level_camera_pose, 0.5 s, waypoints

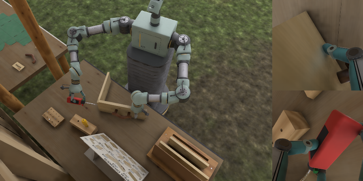R -428 1286 676, -13 81 -57, 21 58 79, 81, tips 0 -6 137, 60 44 147, -50 42 150. L 32 1321 601, 0 100 -1, -21 -1 -98, 11, tips 0 18 145, 5 -11 140, -5 -11 140. Base. Camera 2141, 2 86 52, 100 -2 0
R393822419487581443521558579081t500500500i500500500m500500500 L508830400500600499479499402011t500500500i500500500m500500500 B500500500

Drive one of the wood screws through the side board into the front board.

R393822419487582444521558579065t500529470i477473504m524467499 L508834401500600500479500402043t500457465i468526459m533526458
